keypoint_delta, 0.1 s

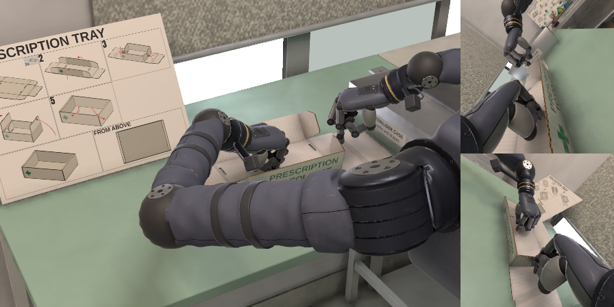R 219 821 1333, -26 97 5, -95 -26 17, 0, tips 21 44 80, 18 46 124, 6 43 75, -10 40 66, -22 39 59. L 81 866 1286, 16 95 28, -83 28 -48, 0, tips 21 -43 80, 19 -37 120, 6 -44 74, -10 -40 66, -22 -39 60. Base. Camera 882, -1 54 84, 100 1 0

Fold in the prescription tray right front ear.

R480497479t500500500i500501501m500500501r500500500l500500500 L497514501499500498499500498t500499500i499498500m500500500r500500500l500500501 B500500500
